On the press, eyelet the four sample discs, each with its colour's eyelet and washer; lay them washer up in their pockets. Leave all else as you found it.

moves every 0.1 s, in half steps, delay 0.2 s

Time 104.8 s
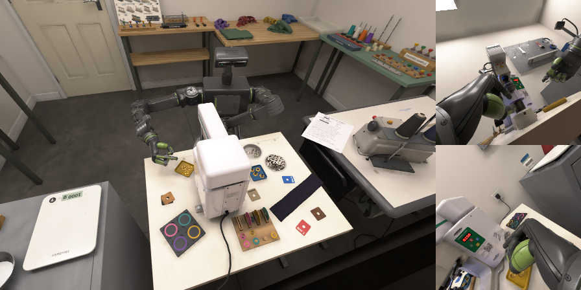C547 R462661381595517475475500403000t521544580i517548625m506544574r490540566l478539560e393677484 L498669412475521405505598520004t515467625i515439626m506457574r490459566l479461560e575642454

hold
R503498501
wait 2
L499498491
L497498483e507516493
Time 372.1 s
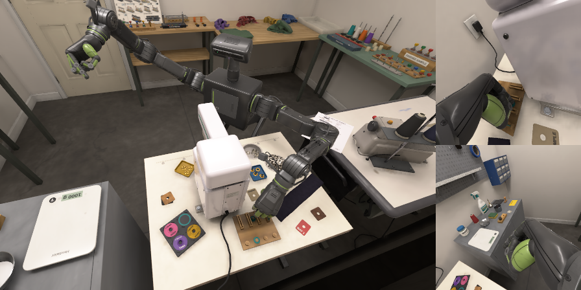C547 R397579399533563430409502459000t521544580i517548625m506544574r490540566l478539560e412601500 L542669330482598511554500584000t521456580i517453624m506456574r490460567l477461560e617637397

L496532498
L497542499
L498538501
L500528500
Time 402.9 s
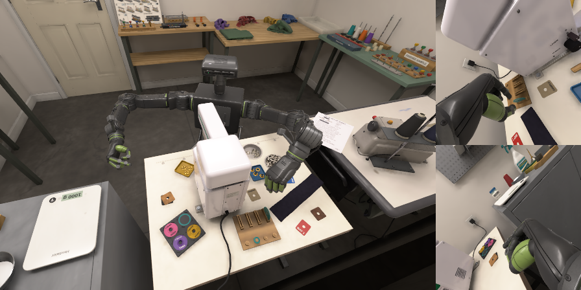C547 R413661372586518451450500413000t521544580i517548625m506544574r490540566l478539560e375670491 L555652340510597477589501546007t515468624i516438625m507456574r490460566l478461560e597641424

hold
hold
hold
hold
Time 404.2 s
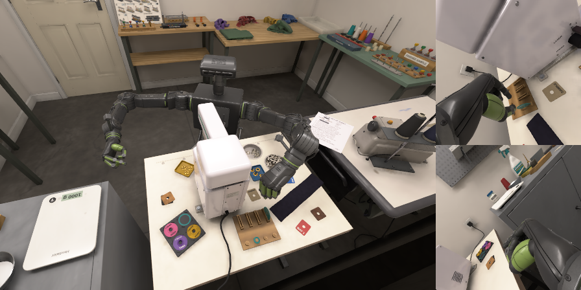C547 R411661373585518450449500414000t521544580i517548625m506544574r490540566l478539560e373670492 L553656336510596473593501537007t515468624i516438625m507456574r490460566l478461560e593642418

L504536491
L502518499498502501500
hold
hold
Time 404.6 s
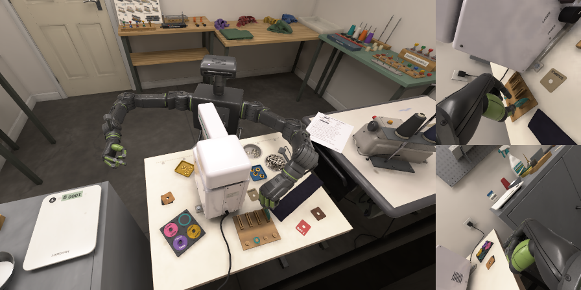C547 R411661373585518450449500414000t521544580i517548625m506544574r490540566l478539560e373670492 L555666331509594467596500527007t515468624i516438625m507456574r490460566l478461560e593648416

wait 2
L501512502
L502524503
L504526502
L502518503
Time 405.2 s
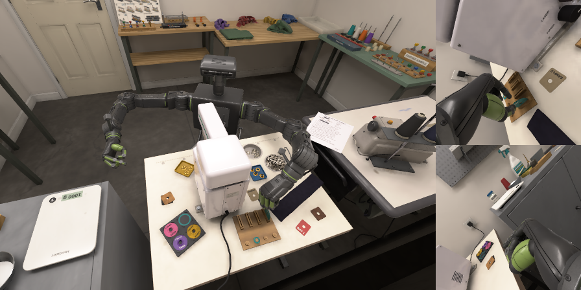C547 R411661373585518450449500414000t521544580i517548625m506544574r490540566l478539560e373670492 L555667331509594467596500527007t515468624i516438625m507456574r490460566l478461560e595649416

hold
L501500502
hold
L501498502t500496500i500504500
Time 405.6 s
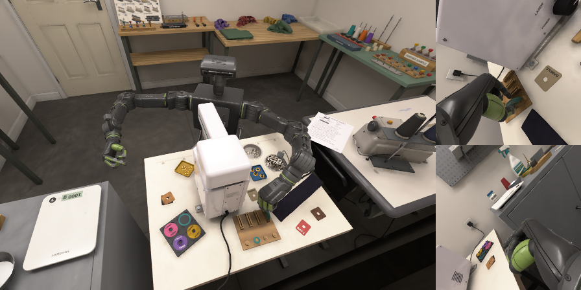C547 R411661373585518450449500414000t521544580i517548625m506544574r490540566l478539560e373670492 L555671332509594467596500527007t515468624i516438625m507456574r490460566l478461560e597652416

hold
Lt500496500i500504500
Lt500496500i500504500
Li501504500
Lt500496500i501505500
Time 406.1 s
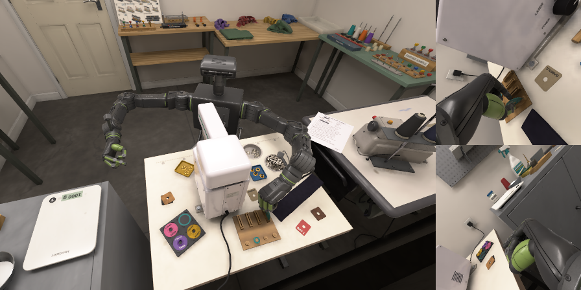C547 R411661373585518450449500414000t521544580i517548625m506544574r490540566l478539560e373670492 L555671332509594467596500527001t515465624i516441625m507456574r490460566l478461560e597652416

Lt500496500i501505500
Lt500496500i500504500
Lt500499500i500502500
Lt501496498i501506497m500500499r500500499l501500499
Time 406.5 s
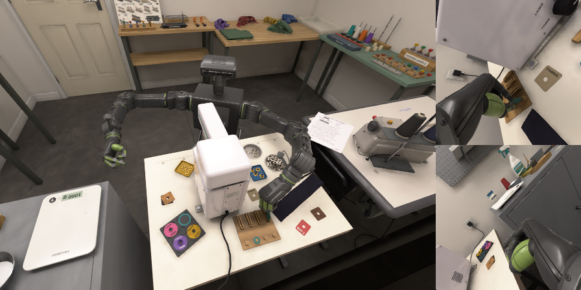C547 R411661373585518450449500414000t521544580i517548625m506544574r490540566l478539560e373670492 L555671332509594467596500527000t515461624i517446626m507456574r490460566l478461560e597652416

Lt500494498i501508497m500500497r500500497l501500497
Lt500491497
Li501507498m500500497r500500497l501500497
L501488502t501492498m500500497r500500497l500500498
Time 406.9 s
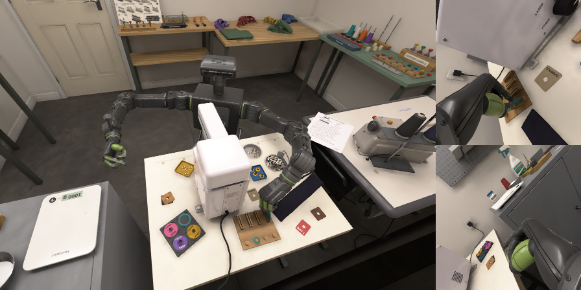C547 R411661373585518450449500414000t521544580i517548625m506544574r490540566l478539560e373670492 L555671332509594467596500527000t515461624i517448625m507456573r490460565l479461558e597652416

L501472502i501509497m500500497l500500498
L501454502m500500497r500500497l500500498e481470500
L500444504
L501440516499496498500m500500497r500499498l500499498
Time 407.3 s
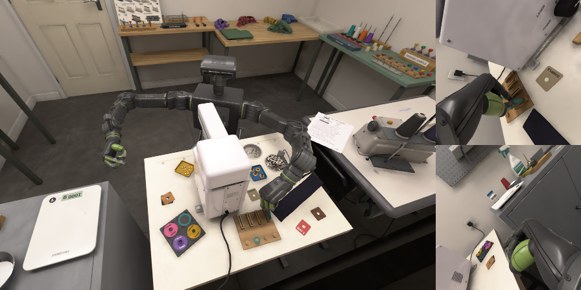C547 R411661373585518450449500414000t521544580i517548625m506544574r490540566l478539560e373670492 L555669331509594467596500527000t515460624i516447626m507456569r490460561l479461555e596651416

L501444535499490498500
L502452541497488499500
L502466534497490499500m500499499r499499499l500499499
L501480521
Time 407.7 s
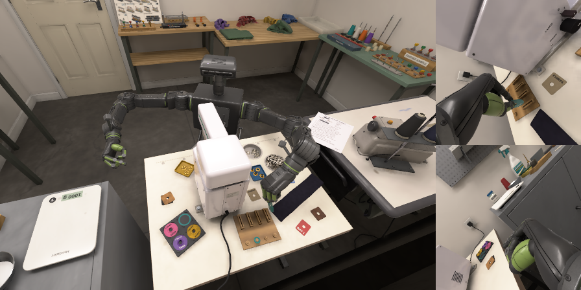C547 R411661373585518450449500414000t521544580i517548625m506544574r490540566l478539560e373670492 L555657335510594467595500530000t515460624i516448626m507456566r491459559l479460553e595644418

L501490509500498500500
hold
hold
B499500501
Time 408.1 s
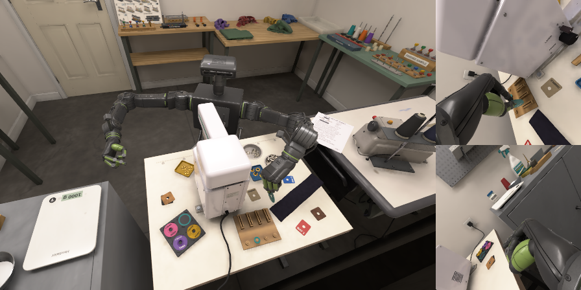C547 R411661373585518450449500414000t521544580i517548625m506544574r490540566l478539560e373670492 L555652340512593466594500535000t515460624i516448626m507455565r490459558l478459552e598643421

B492503510
B479507527
B465510545
B455512556
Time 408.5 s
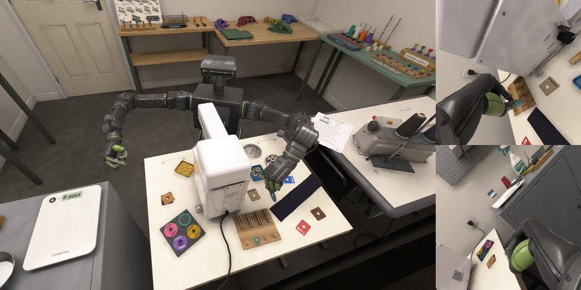C547 R414662372586517452451501413000t521544580i517548625m506544574r490540566l478539560e374670492 L558653342514593467593499537000t515460624i516448626m507455565r490458558l478459552e599642422

B451513561
B453513558
B462511549
B474507534
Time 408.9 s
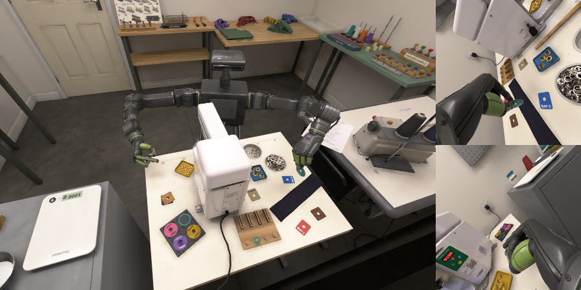C547 R447660378593518467466500406000t521544580i517548625m506544574r490540566l478539560e385670488 L594652373518593469585500552000t515460624i516448626m507455565r490458558l478459552e619642455

B489503515
hold
hold
hold
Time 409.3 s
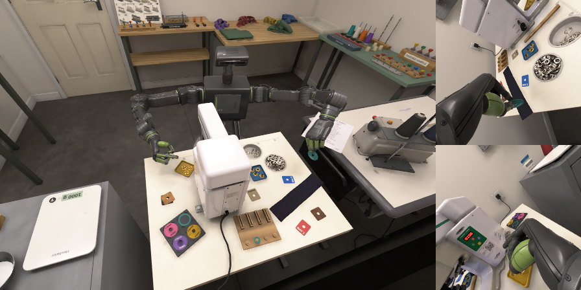C547 R462660382595518475474500403000t521544580i517548625m506544574r490540566l478539560e393670486 L609652390521593470581501559000t515460624i516448626m507455565r490458558l478459552e629643478

hold
hold
hold
hold
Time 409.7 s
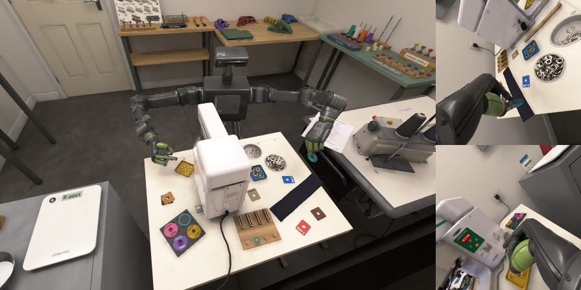C547 R461661381595518475474500403000t521544580i517548625m506544574r490540566l478539560e392670486 L608652388521593471581500559000t515460624i516448626m507455565r490458558l478459552e628643477

L484500508496496505500
L463502516493492511500
L440504525488488519500
L426504532487486525500
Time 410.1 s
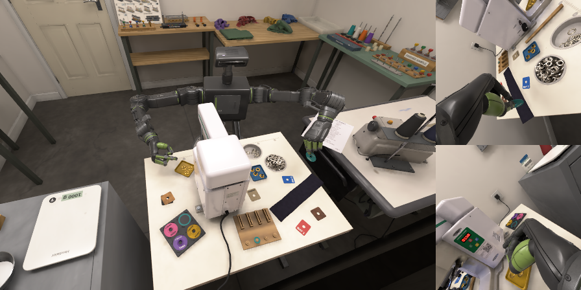C547 R461661381595518475474500403000t521544580i517548625m506544574r490540566l478539560e393670486 L606652389519593470580503560000t515460624i516448626m507455565r490458558l478459552e629643478

L418506535484484527500
L413506535484484527500e527512532
L412506536485484528500e521504529
L412506536485484528500
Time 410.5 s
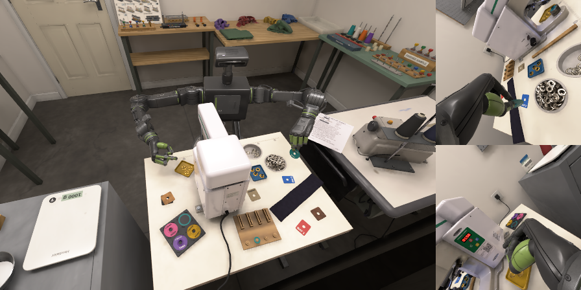C547 R461661381595518475474500403000t521544580i517548625m506544574r490540566l478539560e393670486 L589654394507592461570523567000t515460624i516448626m507455565r490458558l478459552e637648485

L413508535485484528500
L415508534485484528500
L413508535485482528500
L413510535485482528500
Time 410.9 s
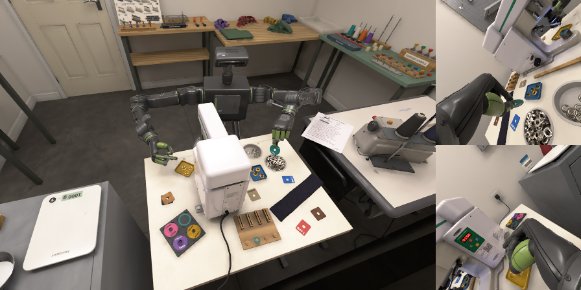C547 R461661381595518475474500403000t521544580i517548625m506544574r490540566l478539560e393670486 L569655401495586450555544571000t515460624i516448626m507455565r490458558l478459552e640648489

L414508532485484528500
L414508532485484528500
L414506532484482527500e449494440
L414506532484482527500e433492431
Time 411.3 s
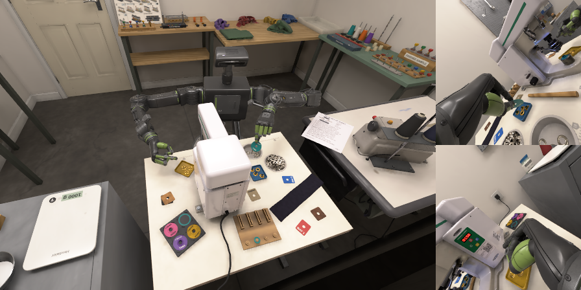C547 R461661381595518475474500403000t521544580i517548625m506544574r490540566l478539560e393670486 L550657408485578439536562570000t515460624i516448626m507455565r490458558l478459552e637649484

L414504532482482528500e417494424
L414506532482484528500e400498423
L413508531481486526500e388502426
L415510527476488522500e382506435
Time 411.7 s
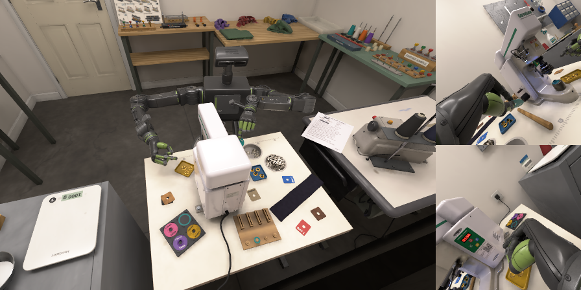C547 R461661381595517474474500403000t521544580i517548625m506544574r490540566l478539560e393670486 L530658414479565427513576564000t515460624i516448626m507455565r490458558l478459552e623648470

L426512518471494514500e395510452
L437512509467498504500e413512467
L449512501466502498500e430512478
L455512495466506495500e447506486
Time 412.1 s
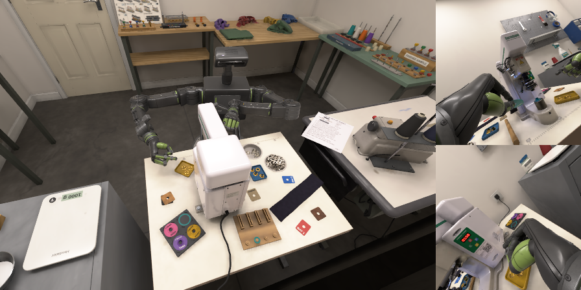C547 R461661381595517474474500403000t521544580i517548625m506544574r490540566l478539560e393670486 L512660418477547415499587549000t515460624i516448626m507455565r490458558l478459552e600649456

L460512489468506494500
L464510484472506494500
L473508479483504496500
L485506476492502498500
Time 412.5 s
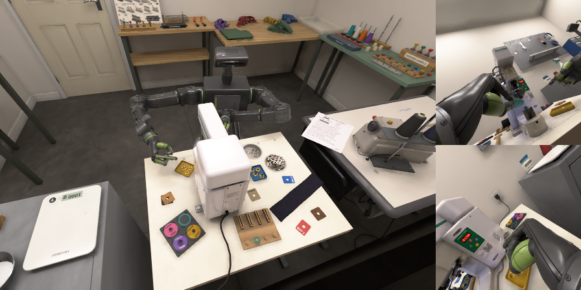C547 R461661381595518475474500403000t521544580i517548625m506544574r490540566l478539560e393670486 L502662416476526407504596526000t515460624i516448626m507455565r490458558l478459552e587651452

L495502484
hold
hold
hold
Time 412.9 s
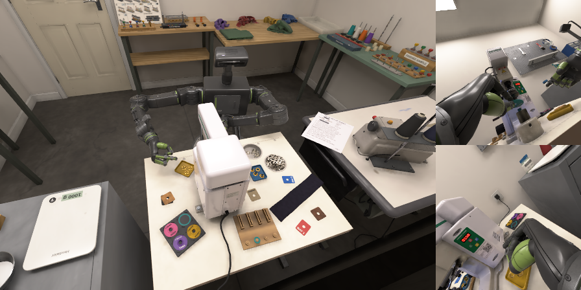C547 R461661381595518475474500403000t521544580i517548625m506544574r490540566l478539560e393670486 L499663412475521406506598520000t515460624i516448626m507455565r490458558l478459552e584653451

L500506493493500511500
L499516484487500520500e487556487
L497518483490500514500i501507497r500499500e493560488
L499508487496500505500e499542494
L500502493e501524497
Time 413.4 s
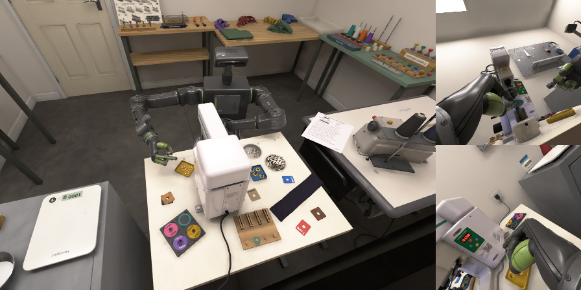C547 R461661381595518474474500403000t521544580i517548625m506544574r490540566l478539560e393670486 L498666409474513404497599515000t515460624i516448626m507455565r490458558l478459552e583658449

L502504499e503522498
hold
L501500502
L502500503
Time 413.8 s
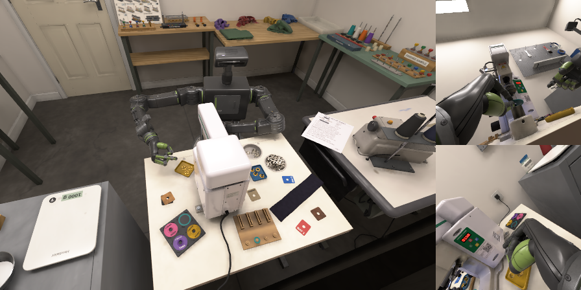C547 R461661381595518475474500403000t521544580i517548625m506544574r490540566l478539560e393670486 L498667408474512404497599514000t515459624i516447625m507455565r490458558l478459552e583665449

L501500506e502516499
L501500506e506524499
L502502503e502520499
Le500508500
